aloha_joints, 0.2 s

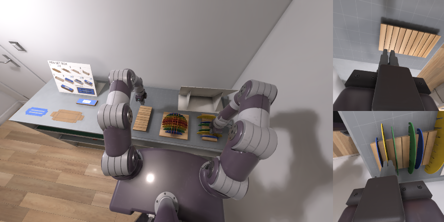R joints 15 38 31 103 -2 8 -103, 381 -278 88, -1 0 -100, 100 0 -1, 1. L joints 11 49 24 68 -1 39 -101, 535 286 136, 1 1 -100, -100 1 -1, 8. Torso joints 883. Base. Camera 13 10 866, 54 8 -84, 15 -99 0
[0.198, 0.851, 0.411, 1.185, -0.015, 0.685, -1.764, 0.09, 0.269, 0.666, 0.545, 1.790, -0.037, 0.144, -1.799, 0.01, 0.883, 0.000, 0.000, 0.000]

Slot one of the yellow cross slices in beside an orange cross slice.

[0.198, 0.850, 0.412, 1.186, -0.015, 0.684, -1.765, 0.10, 0.269, 0.630, 0.536, 1.813, -0.033, 0.165, -1.803, 0.00, 0.883, 0.000, 0.000, 0.000]
